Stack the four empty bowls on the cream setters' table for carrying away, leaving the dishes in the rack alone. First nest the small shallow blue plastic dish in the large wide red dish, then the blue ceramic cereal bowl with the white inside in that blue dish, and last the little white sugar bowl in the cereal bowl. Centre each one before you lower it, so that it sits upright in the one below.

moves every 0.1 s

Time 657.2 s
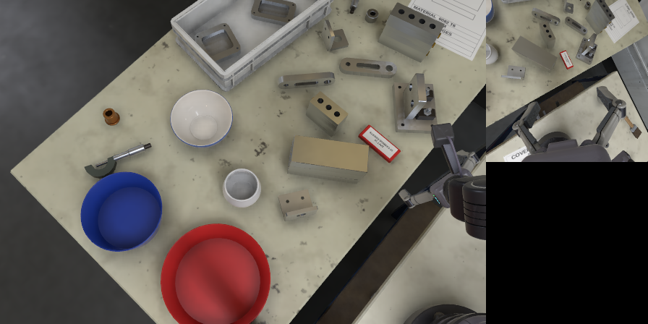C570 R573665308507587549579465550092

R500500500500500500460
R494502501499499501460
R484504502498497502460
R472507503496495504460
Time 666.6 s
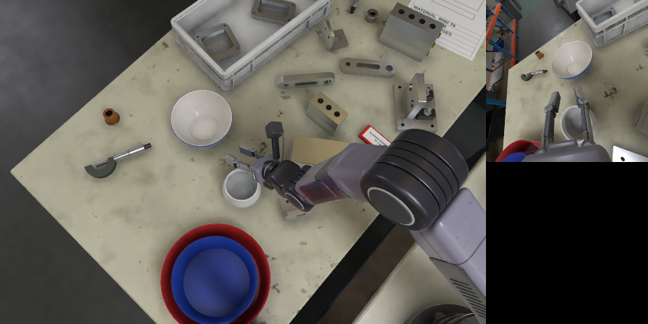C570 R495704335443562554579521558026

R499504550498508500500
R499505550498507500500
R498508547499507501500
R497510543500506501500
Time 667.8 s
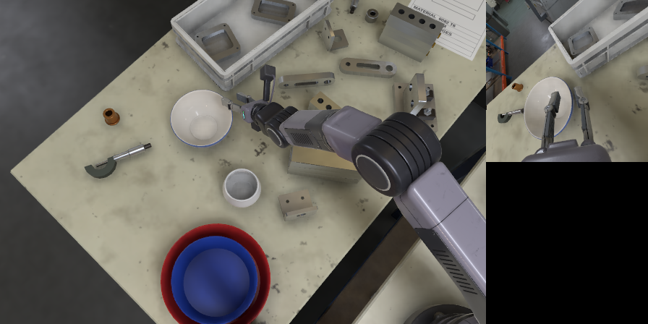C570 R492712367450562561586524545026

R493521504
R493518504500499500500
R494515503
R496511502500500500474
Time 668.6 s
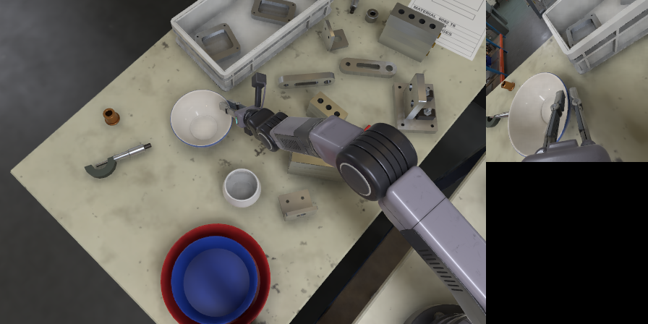C570 R489722369450562561586524545005

hold
hold
hold
R500492500
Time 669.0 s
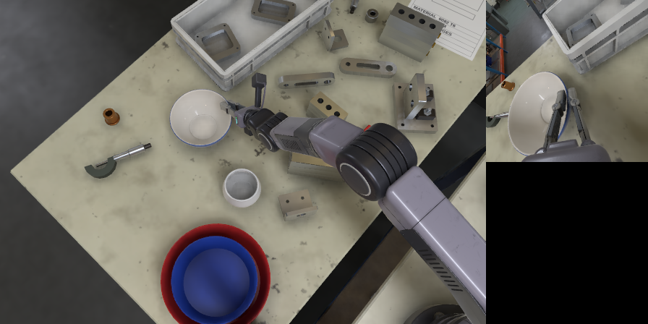C570 R489722369450562561586525545004

R500483498
R500472493500499500500
R500465484500498501500
R501464472500497501500
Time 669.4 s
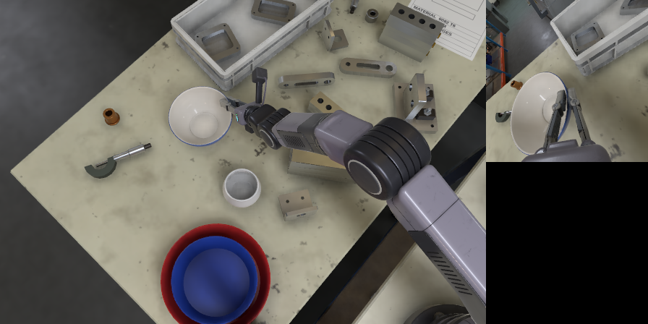C570 R489712365450562560585523547004

R503469461500496501500
R504477455500496501500
R503483452500495501500
R503488450500494501500
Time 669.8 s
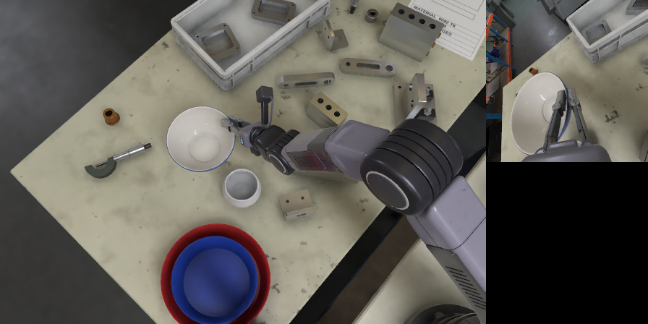C570 R491701346446562557582523553004

R503492449500493501500
R503496449499493501500
R503497448499493501500
R502498448500492500500
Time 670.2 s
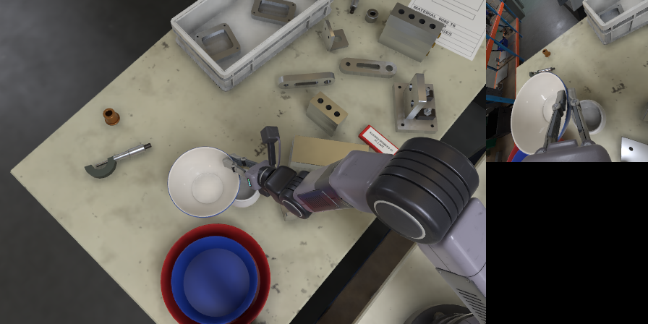C570 R492699324440562550576524561004

R502500448500491500500
R502500449499491501500
R502499449499491501500
R502499453500491501500
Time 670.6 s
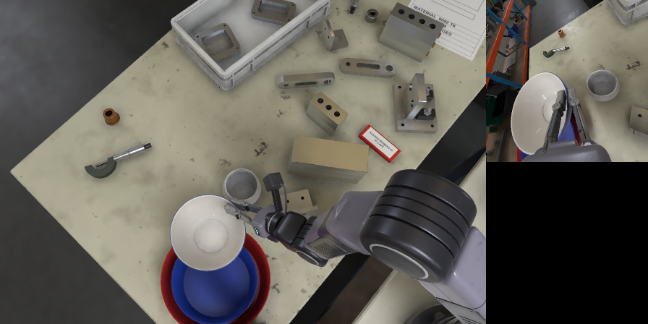C570 R493699301433562542566524571004

R501500459500492500500
R500500469499494500500
R500499479499495501500
R500499489
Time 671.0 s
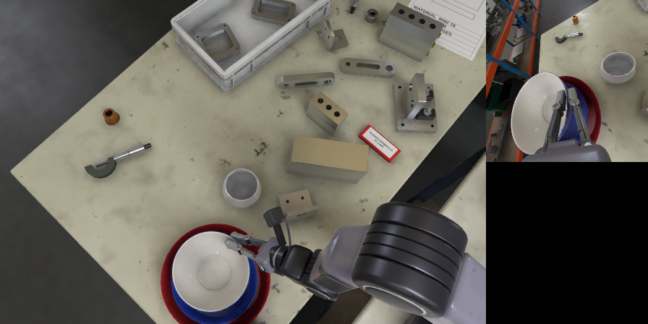C570 R493699287430562535559524577004

hold
hold
hold
R497506500500499500500
R495513500500498499500
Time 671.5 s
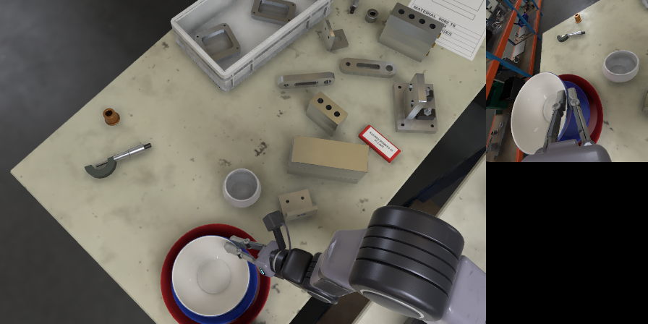C570 R493701286429562534558523578004

R496522500502496497500
R498527500504495496500
R500526499503496497500
R500522499501497498500
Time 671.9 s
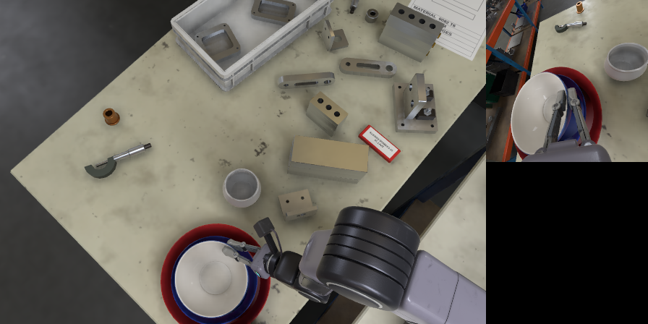C570 R491712286431564533555516582004

R500516500
R500510501
R501505500
R501503500500500500510
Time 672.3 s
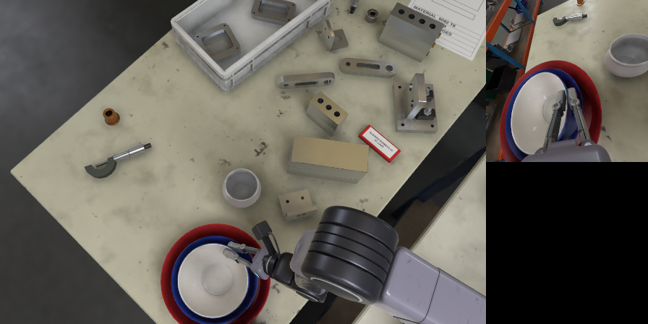C570 R491717286431565533554515583004

R500500500500500500508
R500498499499500500518
R500496500
R500495500
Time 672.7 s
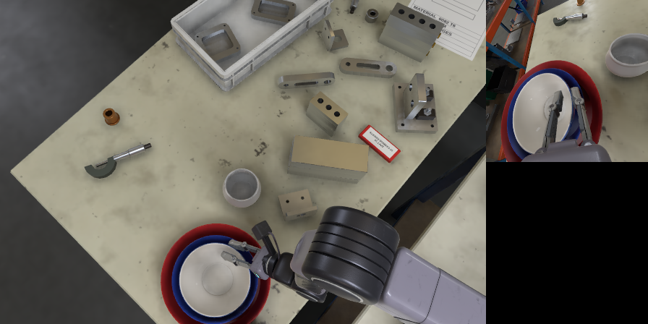C570 R491716286431565532554515583018

R501497500
hold
hold
hold
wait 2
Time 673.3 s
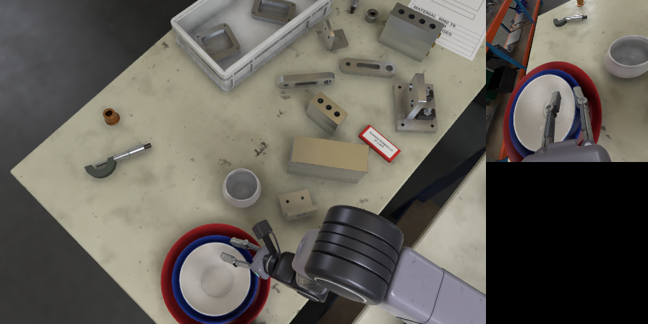C570 R492716286431565532554515583023

R501489502501501501500
R502477505501502502506
R504469514500504503500
R506468525499507503500
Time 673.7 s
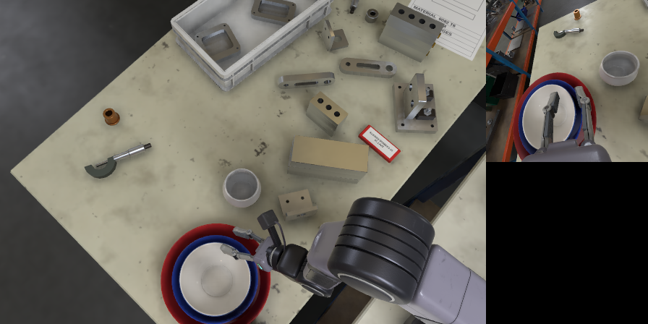C570 R493705290431563536557517580029

R506483538498511502500
R506501547497512500500
R504517545497511499500
R501525539497510499500
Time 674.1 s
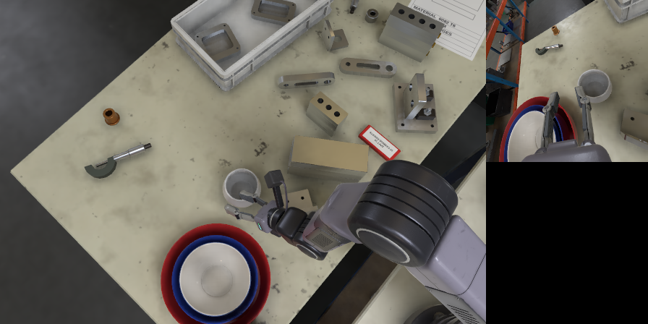C570 R495707309438564544570520569029

R499525527497507499500
R497520515
R497511506
R499504501
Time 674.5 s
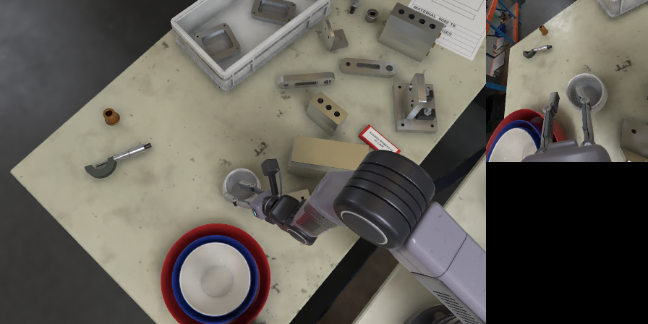C570 R494714315440565546573521565029

hold
hold
R497509500
R493517502
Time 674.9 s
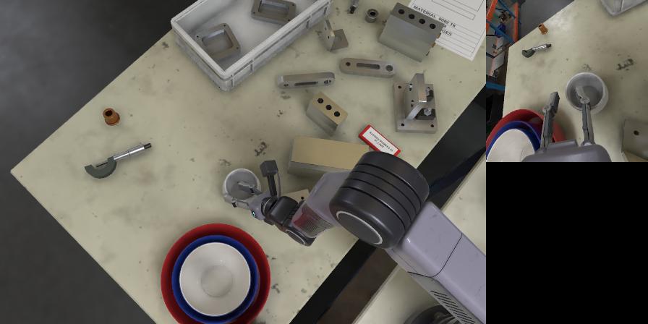C570 R493717315440566546573521565029

R492520502
R493519502500499499500
R494515502
R495510501500500500470
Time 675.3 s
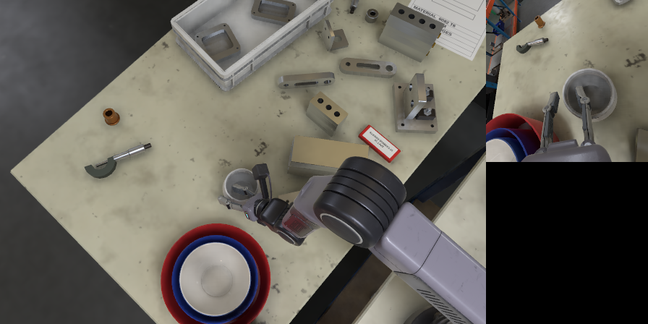C570 R490724316440566545572520566029

R498506500
R499503500
hold
hold
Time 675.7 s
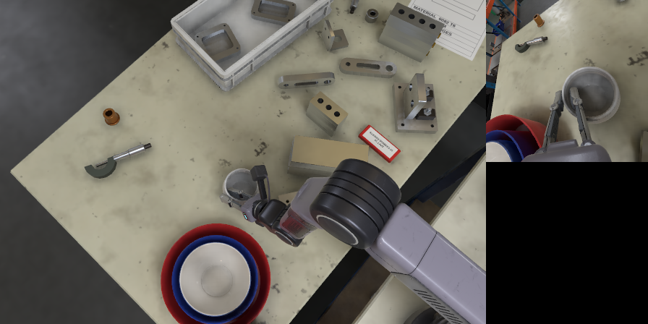C570 R489726316440566545572520566009

hold
hold
hold
hold
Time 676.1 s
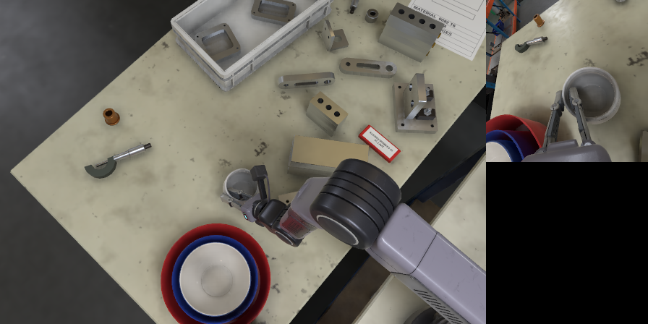C570 R490725316440566546572520566009

R500492500
R500483499
R499472495500498501500
R497463488500495500500
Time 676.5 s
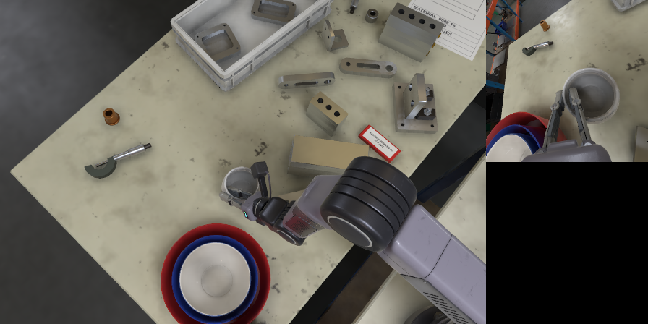C570 R489716315439566544571521567008

R495462477500491500500
R494467466500486500500
R494476460500483500500
R494484459500482500500
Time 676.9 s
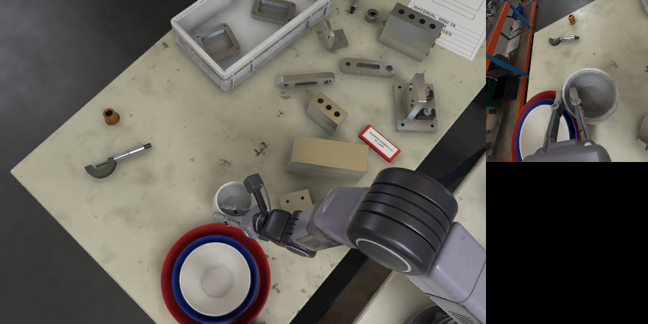C570 R487704300431566530555521581008

R493491459500482500500
R494494459500482500500
R495497459500481500500
R494499460500482500500
